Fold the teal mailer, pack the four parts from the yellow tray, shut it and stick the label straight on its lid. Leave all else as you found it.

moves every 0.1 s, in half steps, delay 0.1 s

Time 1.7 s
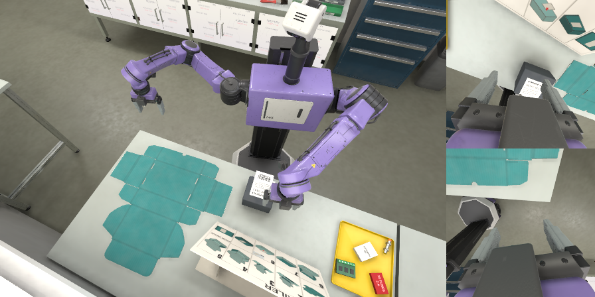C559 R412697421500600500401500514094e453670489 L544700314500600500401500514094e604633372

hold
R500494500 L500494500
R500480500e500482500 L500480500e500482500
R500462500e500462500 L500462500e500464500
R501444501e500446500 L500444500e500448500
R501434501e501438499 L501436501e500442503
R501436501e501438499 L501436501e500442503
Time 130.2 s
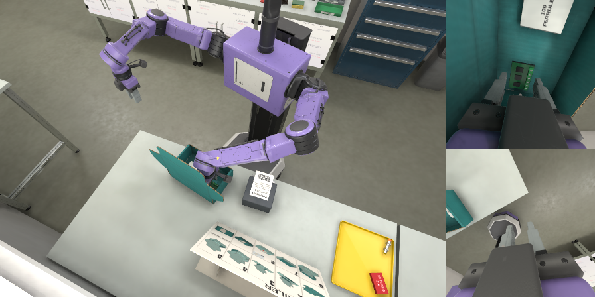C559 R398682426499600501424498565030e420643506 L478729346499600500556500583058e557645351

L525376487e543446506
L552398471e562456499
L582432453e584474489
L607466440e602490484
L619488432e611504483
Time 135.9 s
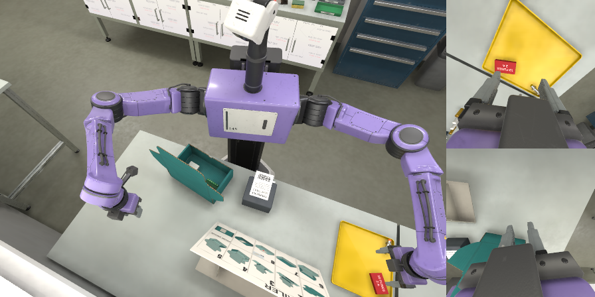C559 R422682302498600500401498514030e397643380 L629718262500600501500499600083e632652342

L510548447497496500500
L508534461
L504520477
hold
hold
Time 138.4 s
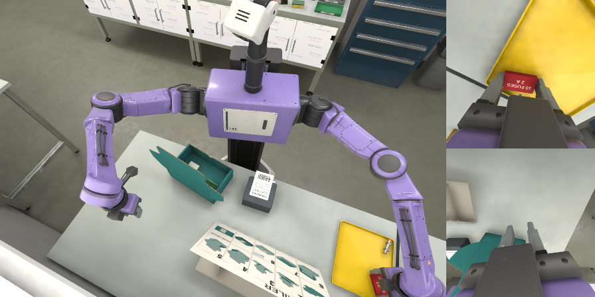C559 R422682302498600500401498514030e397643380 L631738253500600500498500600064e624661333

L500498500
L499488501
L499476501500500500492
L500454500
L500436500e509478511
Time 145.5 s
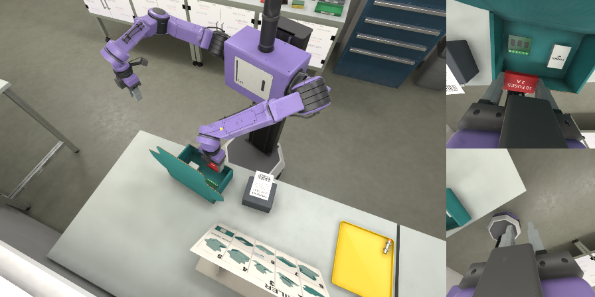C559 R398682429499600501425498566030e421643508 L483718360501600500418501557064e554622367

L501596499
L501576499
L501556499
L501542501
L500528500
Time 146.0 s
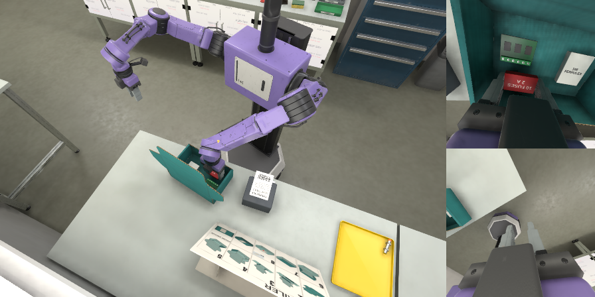C559 R398682429499600501425498566030e421643508 L483735360500600499417500556064e548629365

L503518500
hold
hold
L500500500
hold
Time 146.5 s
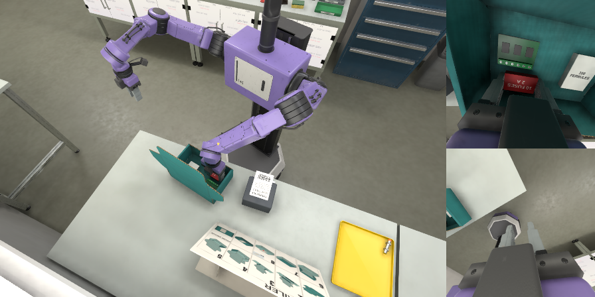C559 R398682429499600501425498566030e421643508 L483738360500600499417500556064e548630365

hold
L500500500500500500514
L500500500500500500509
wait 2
L500486500
L500464500e518486497
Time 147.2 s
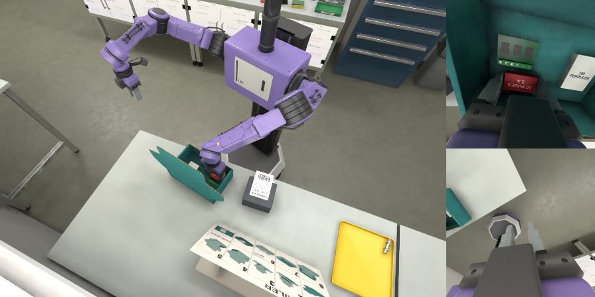C559 R398682429499600501425498566030e421643508 L483738360500600499417500556073e548630365

L500430500
L501396501
L507376495
L519370485e563450510
L540386464501500499500
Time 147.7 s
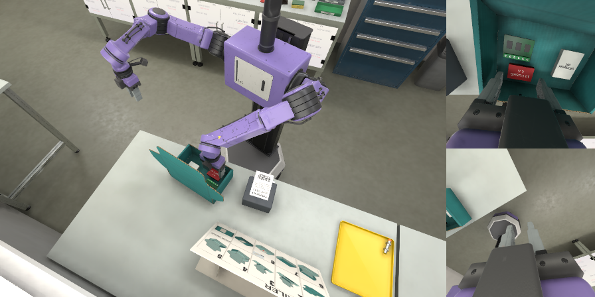C559 R398682429499600501425498566030e421643508 L483724360500600499417500556073e553623366

L566414441
L587440420
L598458408e599496478
L603466405e601506477
L603468405
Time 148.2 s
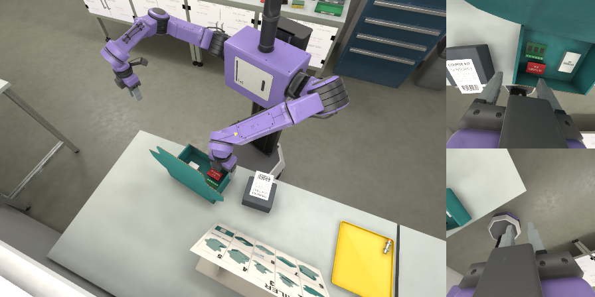C559 R398682429499600501425498566030e421643508 L497706346500600500417500556073e575618364

L605470403
L606470404
L606470404e583520491
L605470403e579524492
L605470403e570528493
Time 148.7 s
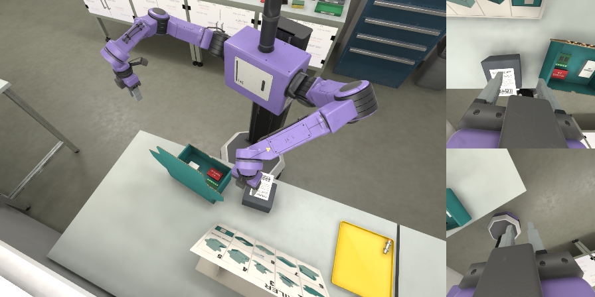C559 R398682429499600501425499566030e421643508 L516700329500600500417500556073e589620362

L606470402e562526496
L605476403e555528495
L606484402
L598508405
L587544408
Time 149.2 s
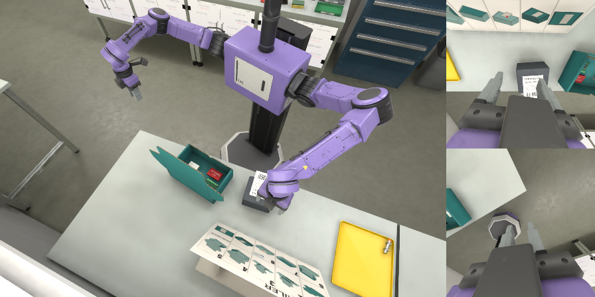C559 R398682429499600501425498566030e421643508 L539694308499600500417500556073e603627360

L569570419
L554582433e504548474
L541574448
L530558463
L520540475
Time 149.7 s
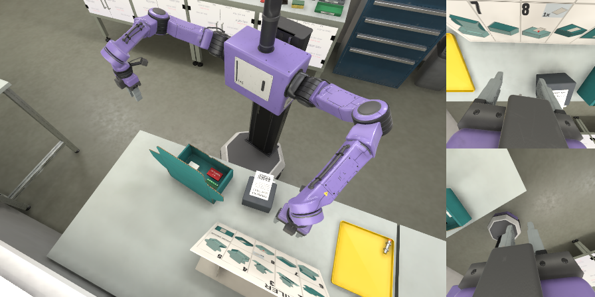C559 R398682429499600501425498566030e421643508 L551707294500600500417500556073e604635356

hold
L505510494
hold
hold
L500500500
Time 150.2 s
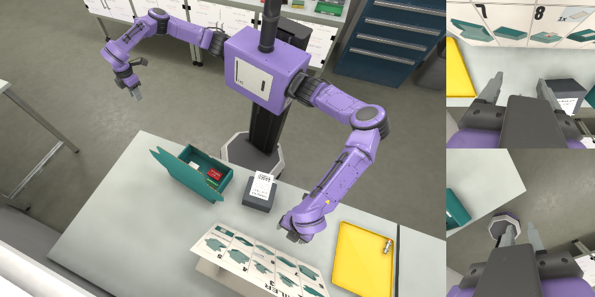C559 R398682429499600501425498566030e421643508 L553711291500600500417500556073e604636355

B501500501
B505500507
B513500519
L500502497 B523501534
R499502492 B533501547
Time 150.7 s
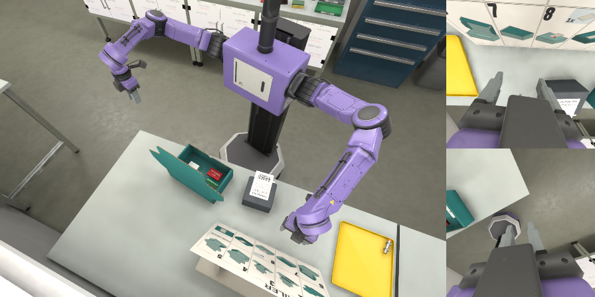C559 R398681422499600500422499563030e419643503 L557710290500600499415501553073e605636355

L502506494 B541502557
R499502492 B546503565
B550503572
L504500501 B553504573
B553504574
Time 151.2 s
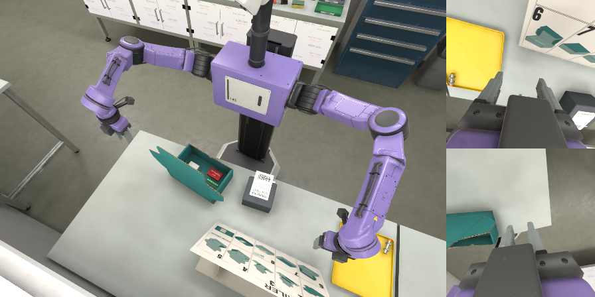C559 R401682361499600500409499541030e399643443 L590710276500600500404501529073e620636352

R503500497 B551504571
B548503565
B543503558
L500498503 B535502549
R500498506 B526501537
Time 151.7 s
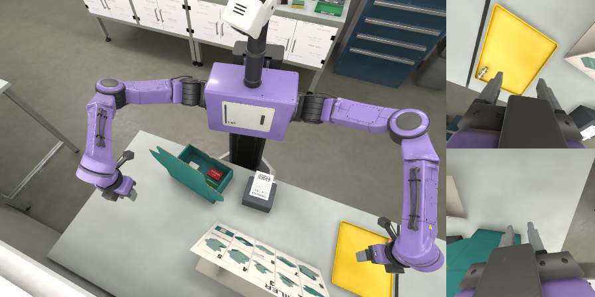C559 R418682309498600501402498518030e397643388 L622711271500600500400500505073e633636352

B517501523
R496498507 L497496503 B508501511
R495498509 L496496502
L496496502
hold
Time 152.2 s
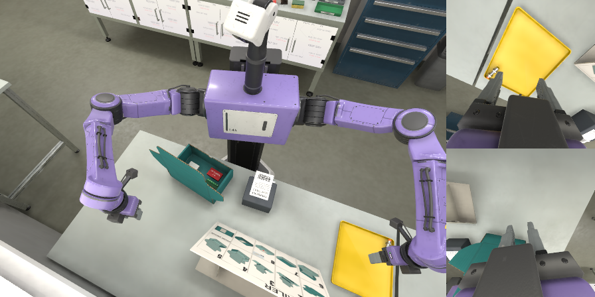C559 R422682301498600500401498514030e397643379 L627710271500600500400500501073e634636352

hold
hold
L509506502500508500492 B500500500
L515512508500516500500
L526522513500526500492
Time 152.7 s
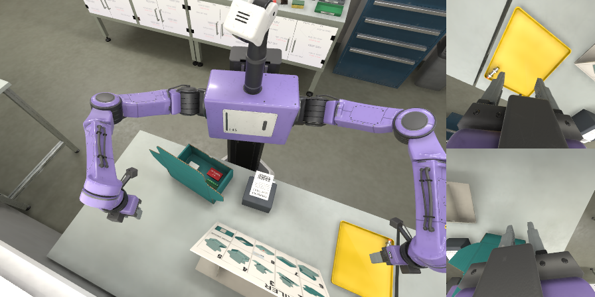C559 R422682301498600500401498514030e397643379 L628711271500600500400500504065e635637352

L535530515500534500500
L542536516500540500492
L544538517500544500500
L544536517500544500492
L542536519500544500500
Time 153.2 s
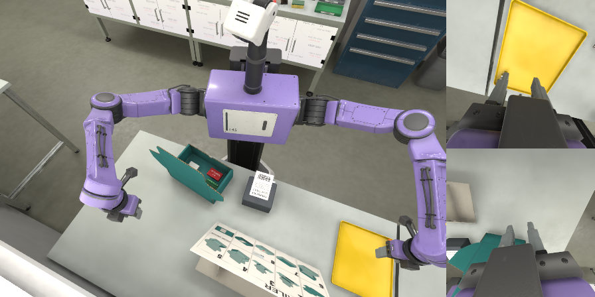C559 R422682301498600500401498514030e397643379 L635717274500600500404500528042e639641355

L542536519500544500492
L542536516500542500500
L538532515500538500496
L533528514500532500500e515528510
L526522510500526500500e512524511
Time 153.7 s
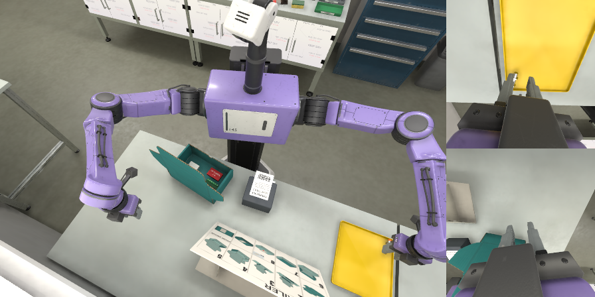C559 R422682301498600500401498514030e397643379 L643725277500600500417500556030e643648359

L519516509501520499500
hold
L506504502
hold
hold
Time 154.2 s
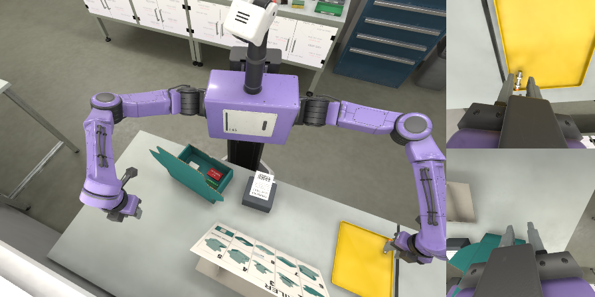C559 R422682301498600500401498514030e397643379 L646727278500600501423500563030e644650359

hold
L502514504500486500500
L505528507500472500500
L505544510500466500500
L506552508499470501500
L503550505
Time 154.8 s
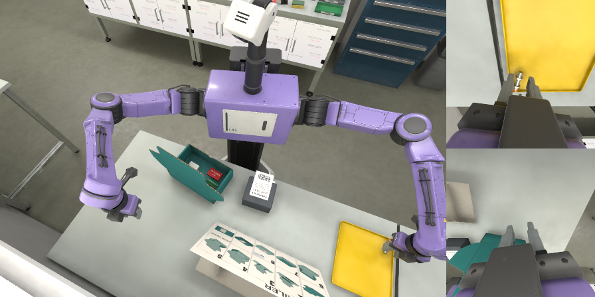C559 R422682301498600500401498514030e397643379 L647732279500600501415500552030e644651359

L502542504500490500500
L500526500
L500514500
hold
hold
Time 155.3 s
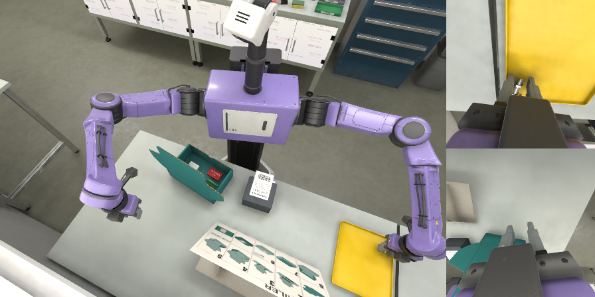C559 R422682301498600500401498514030e397643379 L647738280500600501412500547030e644652357

hold
L500500500500500500492
hold
hold
L500500500500500500492
hold
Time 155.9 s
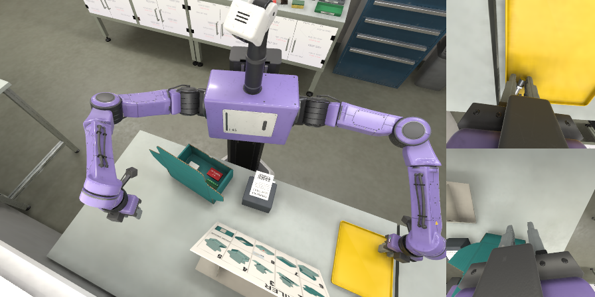C559 R422682301498600500401498514030e397643379 L647738280500600501412500547019e644652357

hold
L500494500
L497482497500500500492
L496464496
L494444498
L496428499e507488519
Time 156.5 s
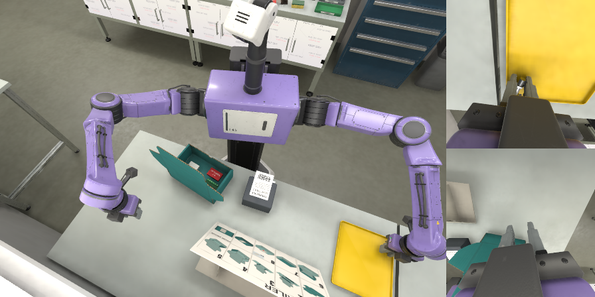C559 R422682301498600500401498514030e397643379 L647735279500600500412500547019e644650358

L497422500
L487426494500500500500
L463436481
L441444470
L427448462
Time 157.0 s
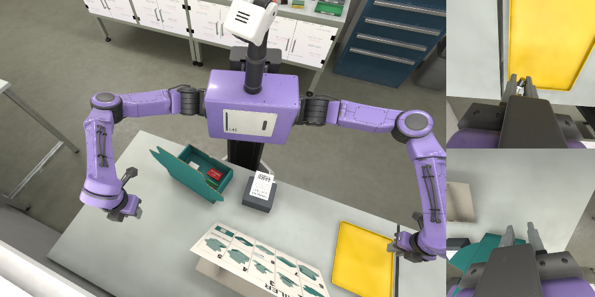C559 R422681301498600500401498514030e397643379 L643721278500600500412500547019e643646359

L427454462
L433460464
L446466471
L459476480
L472484486
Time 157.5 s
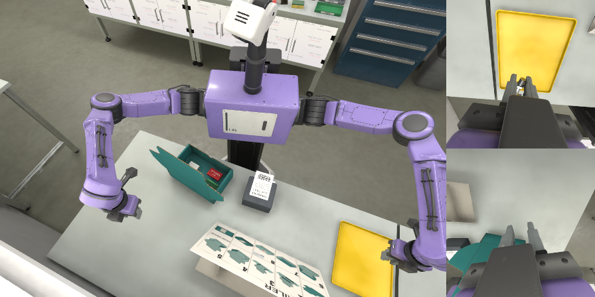C559 R422682301498600500401498514030e397643379 L630713271500600501412500547019e636640352

L485490492
hold
hold
hold
B499500499
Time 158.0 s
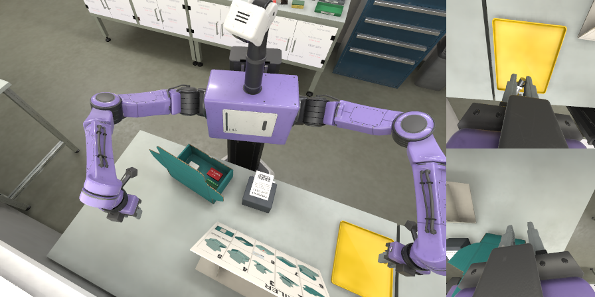C559 R422682301498600500401498514030e397643379 L627711269500600500412500547019e635639351

B495500493
B486500480
L497496503 B475501465
R496496510 L495494506 B465501453
B457502443
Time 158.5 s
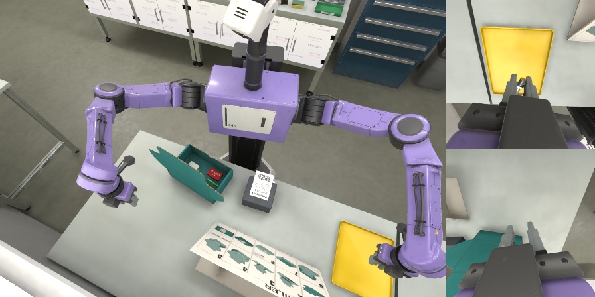C559 R413682320498600501403498523030e396643401 L614711269500600501417500555019e630639350

B451503435
R500498503 L500500500 B447503428
R500500503 B445504427
B446504427
B448503431
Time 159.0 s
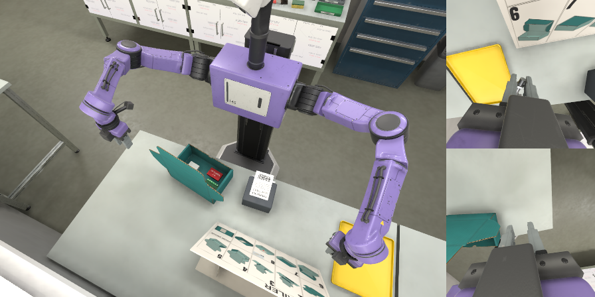C559 R399682375499600501411498546030e400643450 L582711276500600500432500574019e618639351

B453503439
B459502445
B468502456
R500500494 L501502496 B477501470
R498502493 L501502496 B488501485
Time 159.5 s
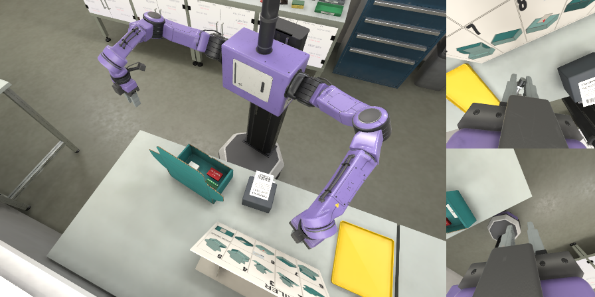C559 R398681426499600500423499564030e419643505 L556710290500600500449500586019e605639355

R501502490 L504504496
R501502490
hold
hold
hold
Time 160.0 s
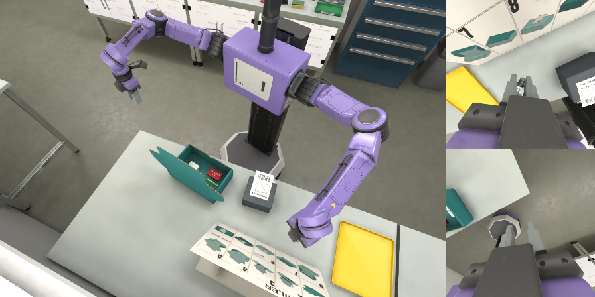C559 R399682425499600501423498564030e419643505 L557711290500600500450500586019e606639356

L500496503
hold
hold
hold
hold
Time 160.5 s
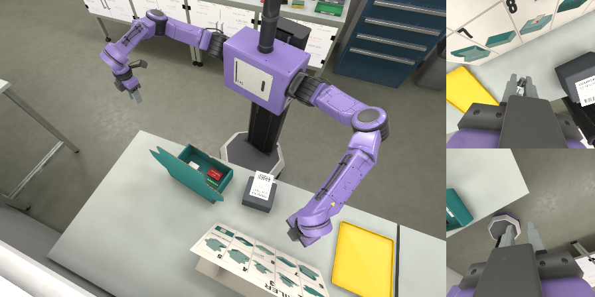C559 R399682426499600501423498564030e419643505 L556711290500600500450500587019e606639356

L480498520500496500500 B500500500
L459500541500492500500
L430500567500488500500
L412498585500484500500e479468508
L401496597500482500500e471464509
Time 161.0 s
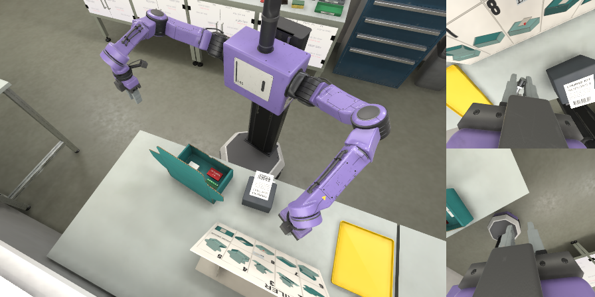C559 R399682426499600501423498564030e419643505 L547711298500600500445500584019e604635357

L397498601501480501500e461462508
L396498603501480501500e451460510
L394500601501480501500e443460511
L393500603501480501500e434462511
L393498603501480501500e427462513
